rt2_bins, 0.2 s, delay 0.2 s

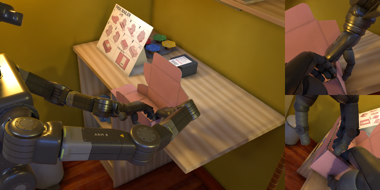R 570 -94 919, 1 14 -99, -3 99 14, 3, tips 17 49 119, 21 67 124, 3 66 125, -13 67 121, -28 84 110. L 504 -78 969, 44 -24 -87, -90 -13 -42, 42, tips 15 -19 124, 21 -78 125, 4 -75 125, -12 -75 122, -28 -77 109. Base. Camera -66 -849 1797, 47 67 -58, 83 -55 4

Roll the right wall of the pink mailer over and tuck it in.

0 129 128 127 128 128 128 255 128 128 128 128 128 128 128 128 128 128 128 128 128 128 128 127 131 146 127 124 126 103 128 130 128 128 124 128 128 126 128 128 126 128 129 126 128 128 128 128
